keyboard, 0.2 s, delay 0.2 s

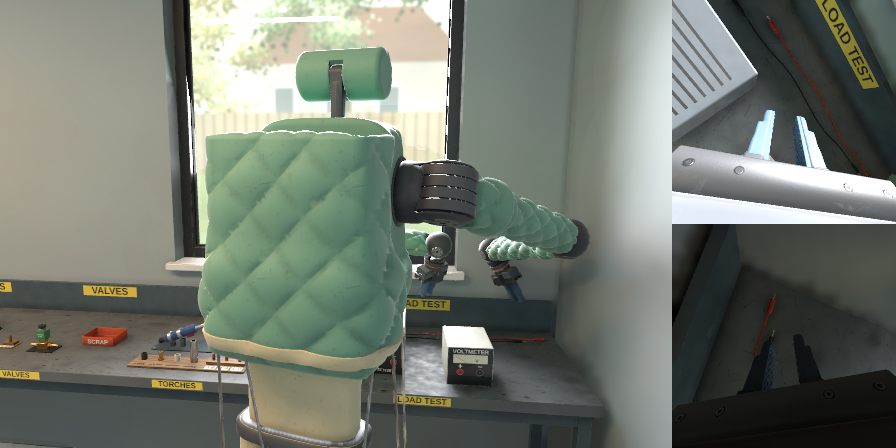R 682 590 1892, 49 86 -14, 36 -34 -87, 24. L 321 536 1798, -10 90 43, 82 -17 54, 24. Base. Camera 762, 0 16 99, 100 0 0

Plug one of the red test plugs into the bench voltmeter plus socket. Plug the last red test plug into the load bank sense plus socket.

R> d9 f7 w2 i3 e3 L> a9 f11 w20 q5
